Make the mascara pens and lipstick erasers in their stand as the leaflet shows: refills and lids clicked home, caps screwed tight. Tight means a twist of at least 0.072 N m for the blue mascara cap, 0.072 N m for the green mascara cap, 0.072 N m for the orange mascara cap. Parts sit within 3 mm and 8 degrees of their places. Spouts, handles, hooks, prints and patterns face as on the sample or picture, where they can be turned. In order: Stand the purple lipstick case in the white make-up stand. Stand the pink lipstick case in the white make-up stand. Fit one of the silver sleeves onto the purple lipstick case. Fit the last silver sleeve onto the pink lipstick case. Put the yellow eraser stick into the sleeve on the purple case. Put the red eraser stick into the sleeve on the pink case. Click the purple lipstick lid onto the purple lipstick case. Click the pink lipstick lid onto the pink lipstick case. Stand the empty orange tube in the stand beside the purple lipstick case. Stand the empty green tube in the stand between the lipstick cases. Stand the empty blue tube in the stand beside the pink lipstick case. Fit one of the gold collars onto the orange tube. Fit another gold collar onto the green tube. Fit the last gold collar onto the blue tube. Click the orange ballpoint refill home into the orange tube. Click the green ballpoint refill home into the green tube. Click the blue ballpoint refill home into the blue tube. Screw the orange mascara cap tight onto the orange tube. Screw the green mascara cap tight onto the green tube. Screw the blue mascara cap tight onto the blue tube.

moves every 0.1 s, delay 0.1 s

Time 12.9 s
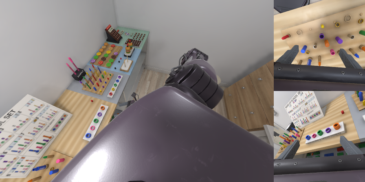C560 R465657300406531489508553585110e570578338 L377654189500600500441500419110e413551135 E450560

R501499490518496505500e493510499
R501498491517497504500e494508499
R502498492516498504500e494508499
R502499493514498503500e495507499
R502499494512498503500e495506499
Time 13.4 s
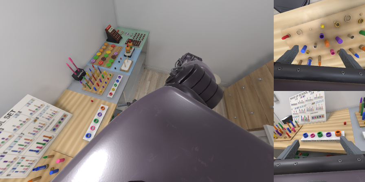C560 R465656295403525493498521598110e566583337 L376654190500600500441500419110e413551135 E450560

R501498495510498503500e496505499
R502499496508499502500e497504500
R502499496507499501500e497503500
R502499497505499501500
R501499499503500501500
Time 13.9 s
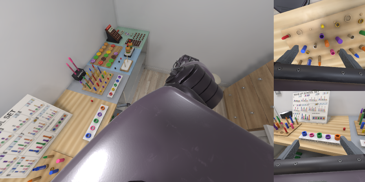C560 R466656293403522494495502600110e564586337 L376654190500600500441500419110e413551135 E450560

hold
hold
R502500500
hold
hold
R503499500
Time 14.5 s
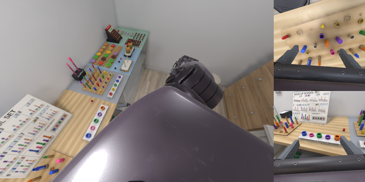C560 R466656292403522495495500600110e564586337 L376654189500600500441500419110e413551135 E450560

hold
hold
hold
E508499
E528498
E556495
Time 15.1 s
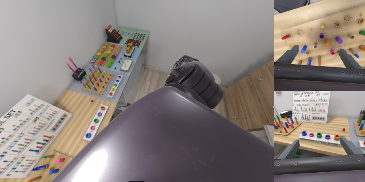C559 R467656293403522496495500600110e565586336 L376654190500600500441500419110e412551135 E451560

E588493
E616490
E639489
E652487
E657487
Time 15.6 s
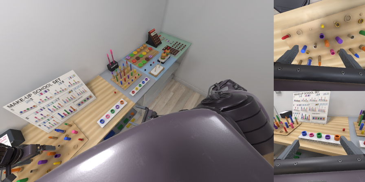C557 R498656301411522541542500591110e605587294 L371654252500600500410500456110e377552186 E478557

E651487
E637489
E614491
E585493
L500499499 E551496
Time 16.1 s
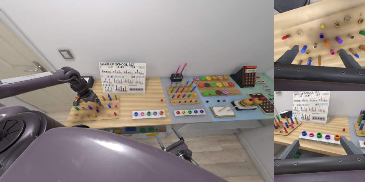C554 R547658281467522592594500534110e618588200 L423656337500600500405500533110e381553286 E523554

R500500499
hold
hold
hold
hold
hold
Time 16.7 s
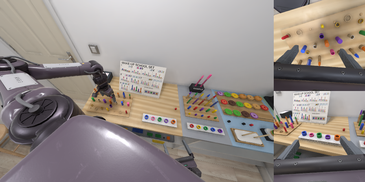C553 R556658272484522596599500517110e611588179 L443656349500600500413500549110e393553306 E534553

R500499499500500500460 L500504499500500500460
R500499499500500500460 L499509498500500500460
R500500499500500500460 L498513498500501500460
L498516498
L497517498501501500460
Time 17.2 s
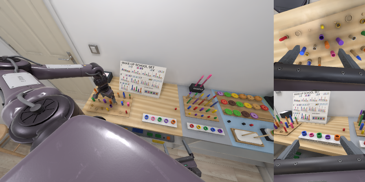C553 R555658272484522596599500517106e611588179 L442661349500600499413500550096e394553307 E534553

R500499498500500500460 L498517498501501500460
R500499498500499500460 L498517498500501500460
R500500499500499500463 L498517498
L498518498
L498517498501501500500
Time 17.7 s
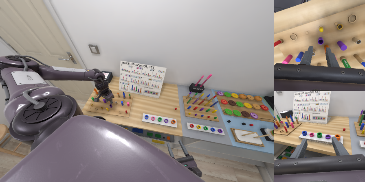C553 R555658272483522596598500518066e611588179 L441670348500600500414500551034e396555311 E534553

L498517498
L497516498500501500500
L499512499
L500508499
hold
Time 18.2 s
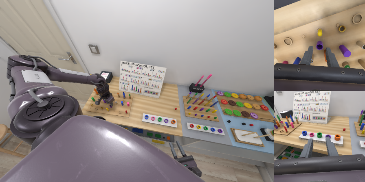C553 R555658272483522596598500518033e611588179 L440679348500600500415500552034e399557314 E534553

L500500498
hold
hold
L499506499
L499513499
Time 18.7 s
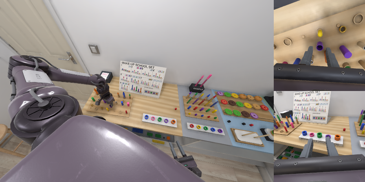C553 R555658272483522596598500518033e611588179 L440680348500600500415500552034e400557315 E534553

L499514499
L500511499
L500506499
hold
hold
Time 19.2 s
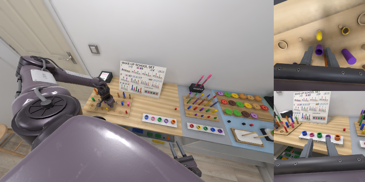C553 R555658272483522596598500518033e611588179 L440686348500600500415500552034e402559318 E534553

L500499498500500500466
hold
hold
hold
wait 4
L500494499
